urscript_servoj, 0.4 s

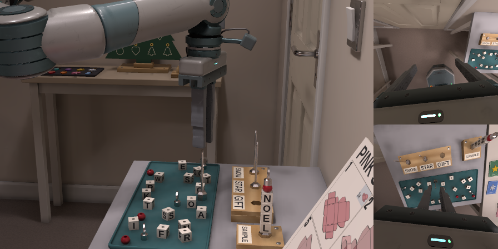R joints 79 62 -72 95 -95 98 -120, 603 -458 135, 0 0 -100, -48 -88 0, 26. L joints 109 7 -94 63 108 -97 57, 691 -4 314, 0 0 -100, 0 -100 0, 128. Torso joints 650. Camera 485 -1440 468, 8 95 -29, 100 -9 0
servoj([1.3790, 1.0793, -1.2647, 1.6496, -1.6544, 1.7114, -2.0876]) # right
rq_move(203) # right
servoj([1.9041, 0.1221, -1.6394, 1.1030, 1.8772, -1.6942, 0.9900]) # left
rq_move(0) # left
set_torso([0.650])

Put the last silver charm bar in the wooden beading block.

servoj([1.3140, 1.0797, -1.2823, 1.6491, -1.6897, 1.6394, -2.0905]) # right
